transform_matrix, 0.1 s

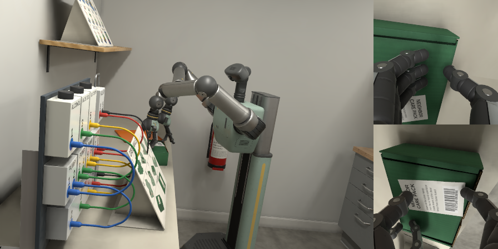R 481 -90 950, 29 11 -95, -96 -4 -29, 67, tips 0 -42 145, 23 102 129, 0 43 147, -23 101 130. L 567 41 942, 15 -1 -99, 99 -3 15, 20, tips 0 20 145, 23 -18 146, 0 -18 146, -23 -18 146. Base. Camera 912 1725 1451, -31 -93 -21, -95 29 13
right matrix: 0.068 -0.955 0.288 0.481 -0.993 -0.038 0.108 -0.090 -0.092 -0.294 -0.951 0.950; gripper: 0.067; thumb: 0.000 -0.042 0.145; index: 0.023 0.102 0.129; middle: 0.000 0.043 0.147; ring: -0.023 0.101 0.130
left matrix: 0.031 0.989 0.147 0.567 1.000 -0.030 -0.006 0.041 -0.001 0.147 -0.989 0.942; gripper: 0.020; thumb: 0.000 0.020 0.145; index: 0.023 -0.018 0.146; middle: 0.000 -0.018 0.146; ring: -0.023 -0.018 0.146
base: 0.000 0.000 0.000

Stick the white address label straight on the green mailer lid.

right matrix: 0.067 -0.949 0.308 0.489 -0.993 -0.034 0.110 -0.091 -0.093 -0.313 -0.945 0.944; gripper: 0.054; thumb: 0.000 -0.041 0.145; middle: 0.000 0.033 0.147; ring: -0.023 0.103 0.129
left matrix: 0.032 0.989 0.145 0.567 0.999 -0.032 0.002 0.040 0.006 0.145 -0.989 0.932; gripper: 0.027; thumb: 0.000 0.020 0.146; index: 0.023 -0.023 0.148; middle: 0.000 -0.024 0.149; ring: -0.023 -0.029 0.150
